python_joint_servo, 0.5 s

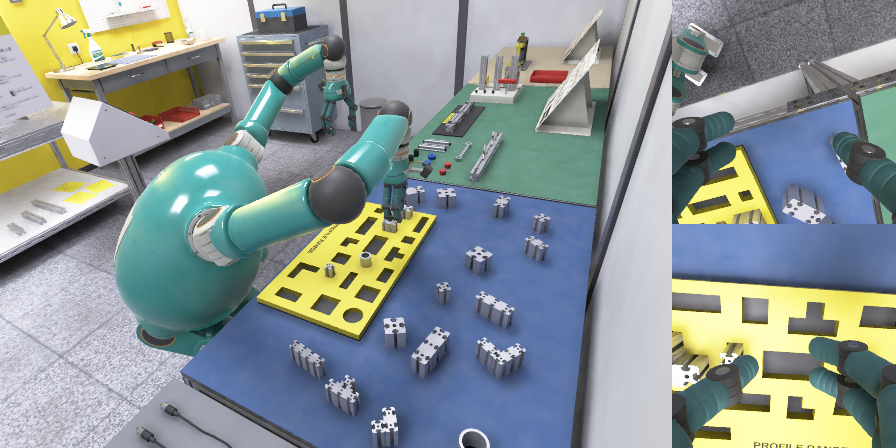R joints 151 68 -92 101 -63 91 4, 503 -135 129, 1 1 -100, -50 -87 -1, 34, tips 0 -26 146, 12 25 147, -12 25 146. L joints 156 93 -83 110 -57 111 88, 421 286 210, -1 0 -100, 84 54 -1, 67, tips 0 43 145, 12 -41 147, -12 -41 147. Torso joints 257. Base. Camera 317 -961 655, 3 84 -55, 99 -11 -11
right.servo_j([2.638, 1.182, -1.609, 1.768, -1.093, 1.596, 0.062])
right.gripper.move(0.034)
right.move_thumb(0.000, -0.026, 0.146)
right.move_index(0.012, 0.025, 0.147)
right.move_middle(-0.012, 0.025, 0.146)
left.servo_j([2.728, 1.629, -1.451, 1.914, -0.997, 1.941, 1.531])
left.gripper.move(0.067)
left.move_thumb(0.000, 0.043, 0.145)
left.move_index(0.012, -0.041, 0.147)
left.move_middle(-0.012, -0.041, 0.147)
torso.move(0.257)
base.move(0.000, 0.000, 0.000)

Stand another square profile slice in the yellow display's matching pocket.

right.servo_j([2.622, 1.423, -1.727, 1.678, -1.163, 1.628, 0.375])
left.servo_j([2.726, 1.630, -1.453, 1.915, -0.998, 1.939, 1.531])
left.move_index(0.012, -0.042, 0.147)
left.move_middle(-0.012, -0.042, 0.147)
torso.move(0.258)
